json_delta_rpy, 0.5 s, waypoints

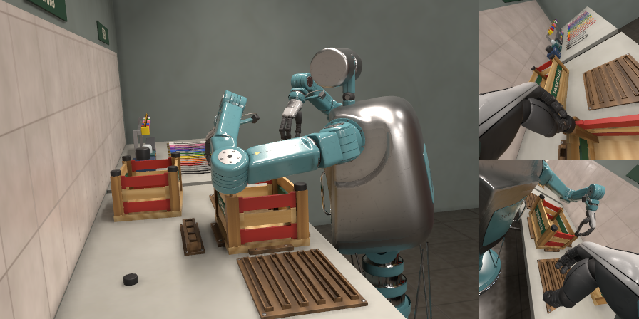R 339 -206 1072, 0 0 -100, 29 96 0, 48, tips 15 15 124, 21 78 125, 4 78 125. L 487 140 1036, 0 -1 -100, -88 47 -1, 4, tips 15 -38 124, 21 -57 125, 4 -57 125. Base. Camera -135 1479 1338, 37 -91 -19, -93 -37 -5

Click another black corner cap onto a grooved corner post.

{"right": {"position": {"x": 0.7, "y": 0.1, "z": -0.4}, "thumb": {"thumb_x": 0.0, "thumb_y": 0.5, "thumb_z": -0.1}, "index": {"index_x": 0.0, "index_y": -0.3, "index_z": -0.2}, "middle": {"middle_x": 0.0, "middle_y": -0.5, "middle_z": -0.2}}, "left": {"position": {"x": 0.5, "y": 0.4, "z": -16.9}, "rotation": {"roll": 0.2, "pitch": 0.4, "yaw": 0.0}, "grip": 0.03, "thumb": {"thumb_x": 0.1, "thumb_y": -2.0, "thumb_z": -1.1}, "index": {"index_x": -0.1, "index_y": 1.8, "index_z": -1.3}, "middle": {"middle_x": 0.0, "middle_y": 1.3, "middle_z": -0.3}}, "base": {"forward": -0.1, "left": 0.0, "turn_left": 0.0}}
